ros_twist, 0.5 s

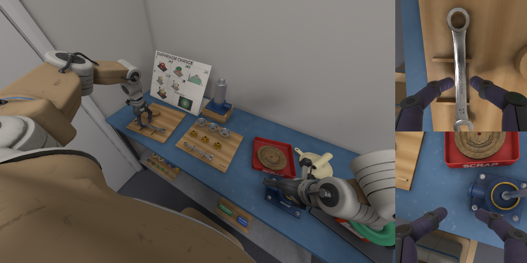R 354 -104 131, 34 18 -92, 20 -97 -12, 39, tips 0 -28 146, 0 28 146. L 384 571 41, 0 0 -100, 98 18 0, 21, tips 0 20 145, 0 -18 145. Base. Head 32 50. Camera 87 43 603, 54 34 -77, 53 -85 0

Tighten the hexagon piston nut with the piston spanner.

right_twist: {linear: {x: 0.000, y: 0.000, z: 0.000}, angular: {x: 0.00, y: 0.00, z: 0.00}}
right_gripper: {position: 0.039}
right_thumb: {thumb_x: 0.000, thumb_y: 0.000, thumb_z: 0.000}
right_index: {index_x: 0.000, index_y: 0.000, index_z: 0.000}
left_twist: {linear: {x: 0.001, y: -0.001, z: -0.015}, angular: {x: 0.00, y: 0.00, z: 0.00}}
left_gripper: {position: 0.029}
left_thumb: {thumb_x: 0.000, thumb_y: 0.003, thumb_z: 0.002}
left_index: {index_x: 0.000, index_y: -0.007, index_z: 0.002}
cmd_vel: {linear: {x: 0.000, y: 0.000}, angular: {z: 0.000}}
head: {pan: 0.00, tilt: 0.00}
